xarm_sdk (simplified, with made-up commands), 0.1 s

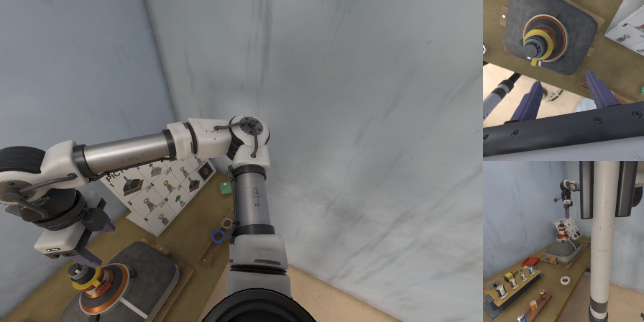R 354 367 325, 0 1 -100, 93 38 1, 67. Base. Head 13 41. Camera 252 19 728, 73 17 -66, 23 -97 0
arm.set_servo_cartesian([353.7, 366.9, 325.0, 179.5, -0.7, 112.0])
arm.set_gripper_position(516)
base.move(0.0, 0.0, 0.0)
head.move(13.0, 41.1)

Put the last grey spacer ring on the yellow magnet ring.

arm.set_servo_cartesian([398.6, 334.5, 305.2, 179.5, -0.1, 112.4])
base.move(-0.2, -0.1, 0.0)
head.move(13.1, 41.1)
